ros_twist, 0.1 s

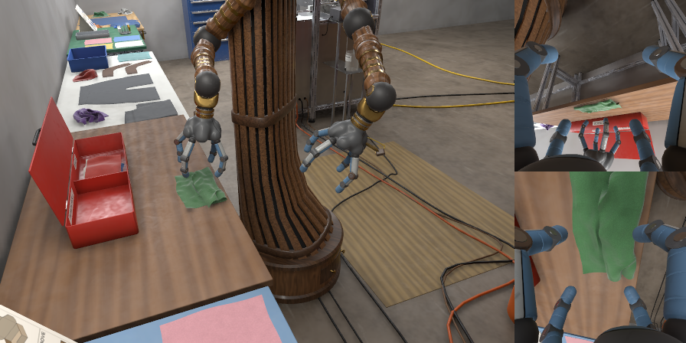R -71 -601 960, -14 -14 -98, 99 1 -14, 129, tips 0 -74 179, 74 0 179, 0 74 179, -74 0 179. L 331 -480 983, -50 -14 -86, 78 -51 -37, 160, tips 0 89 179, 90 0 179, 0 -90 179, -90 0 179. Base. Camera 654 -1505 1599, -42 75 -51, 88 47 -3

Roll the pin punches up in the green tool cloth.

right_twist: {linear: {x: -0.003, y: -0.002, z: -0.022}, angular: {x: 0.14, y: -0.07, z: -0.61}}
right_gripper: {position: 0.130}
right_thumb: {thumb_x: 0.000, thumb_y: 0.000, thumb_z: 0.000}
right_index: {index_x: 0.000, index_y: 0.000, index_z: 0.000}
right_middle: {middle_x: 0.000, middle_y: 0.000, middle_z: 0.000}
right_ring: {ring_x: 0.000, ring_y: 0.000, ring_z: 0.000}
left_twist: {linear: {x: 0.000, y: 0.000, z: 0.000}, angular: {x: 0.00, y: 0.00, z: 0.00}}
left_gripper: {position: 0.159}
left_thumb: {thumb_x: 0.000, thumb_y: 0.000, thumb_z: 0.000}
left_index: {index_x: 0.000, index_y: 0.000, index_z: 0.000}
left_middle: {middle_x: 0.000, middle_y: 0.000, middle_z: 0.000}
left_ring: {ring_x: 0.000, ring_y: 0.000, ring_z: 0.000}
cmd_vel: {linear: {x: 0.000, y: 0.000}, angular: {z: 0.00}}
